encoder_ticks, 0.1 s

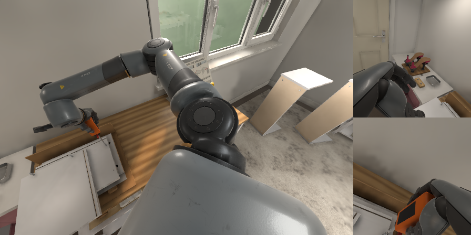R joints 78 64 -81 98 -127 80 -79, 604 -206 1012, 6 1 -100, 74 -67 3, 35, tips 7 21 122, 26 70 124, 6 76 124, -14 67 121. L joints 74 93 -68 138 -135 65 -38, 523 169 1137, 52 -48 -71, -68 -74 0, 49, tips 17 -14 124, 27 -80 125, 6 -80 125, -16 -81 121. Torso joints 728. Base. Head -64 49. Camera 85 -70 1484, 28 -59 -76, -90 -43 0
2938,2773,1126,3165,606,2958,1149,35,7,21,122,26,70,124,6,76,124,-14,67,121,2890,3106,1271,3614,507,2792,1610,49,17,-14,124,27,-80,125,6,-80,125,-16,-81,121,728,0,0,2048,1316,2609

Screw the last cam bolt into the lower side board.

2954,2785,1137,3175,622,2976,1142,20,17,56,111,24,49,117,6,63,121,-13,67,121,2890,3109,1272,3617,506,2791,1612,49,17,-14,124,26,-80,125,6,-80,125,-16,-81,121,729,0,0,2048,1317,2609
